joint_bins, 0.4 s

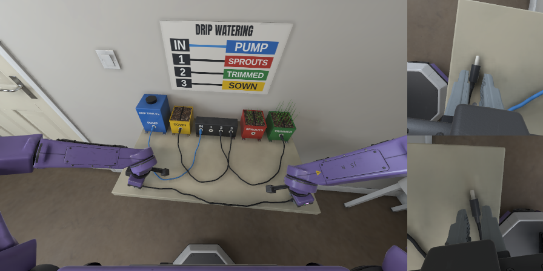R joints 147 35 -1 139 63 56 -37, 334 -359 42, 5 -37 -93, -99 -15 0, 19. L joints 117 48 40 126 51 91 -49, 394 272 42, 5 37 -93, 99 -12 0, 19. Torso joints 779. Base. Head 0 49. Camera 129 0 643, 66 0 -75, 0 -100 0

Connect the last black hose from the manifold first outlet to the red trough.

113 130 130 122 116 126 138 52 119 126 126 122 123 121 132 50 128 128 128 128 128 128
